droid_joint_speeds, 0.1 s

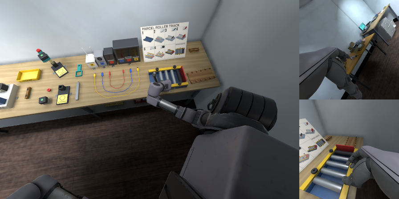R joints -11 12 97 -34 -96 156, 327 -494 161, 43 -43 -80, -78 -62 -8, 34, tips 15 22 124, 23 71 125, 5 71 125, -11 40 66, -27 38 59. L joints 20 10 80 -54 -109 75, 436 495 297, -26 37 -89, 11 -91 -41, 96, tips 15 12 123, 26 -105 124, 5 -106 125, -16 -106 122, -40 -102 103. Torso joints 636. Base. Head -60 68. Camera 188 -49 924, 19 -32 -93, -87 -50 0

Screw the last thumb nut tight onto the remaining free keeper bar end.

[-0.19, -0.17, 0.02, -0.60, 0.37, 0.48, 0.65, 0.000, 0.000, 0.000, 0.000, 0.000, 0.000, 0.000, 0.000, 0.000, 0.000, 0.000, 0.000, 0.000, 0.000, 0.000, 0.00, 0.00, 0.00, 0.00, 0.00, 0.00, 0.00, 0.000, 0.000, 0.000, 0.000, 0.000, 0.000, 0.000, 0.000, 0.000, 0.000, 0.000, 0.000, 0.000, 0.000, 0.000, 0.000, 0.000, 0.000, 0.00, 0.00, 0.00]
